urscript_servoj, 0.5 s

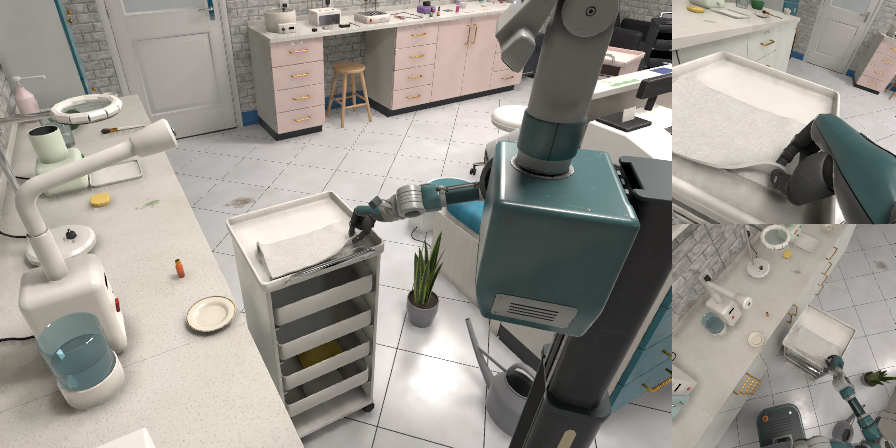R joints -35 54 10 112 15 -37 83, 427 -407 839, 36 25 -90, 74 -66 11, 0, tips 16 37 123, 17 52 124, 7 45 63, -10 43 56, -22 42 51. Torso joints 754. Camera 150 605 1610, 26 -78 -57, -95 -30 -1
servoj([-0.6033, 0.9479, 0.1824, 1.9544, 0.2624, -0.6388, 1.4443])
rq_move(255)
set_thumb([0.016, 0.037, 0.123])
set_index([0.017, 0.052, 0.124])
set_middle([0.007, 0.045, 0.063])
set_ring([-0.010, 0.043, 0.056])
set_little([-0.022, 0.042, 0.051])
set_torso([0.754])

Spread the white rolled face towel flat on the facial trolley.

servoj([-0.6588, 1.0311, 0.2646, 2.0085, 0.3382, -0.6781, 1.4676])
set_thumb([0.016, 0.044, 0.121])
set_index([0.018, 0.045, 0.121])
set_middle([0.007, 0.044, 0.063])
set_ring([-0.010, 0.042, 0.056])
set_little([-0.021, 0.041, 0.052])
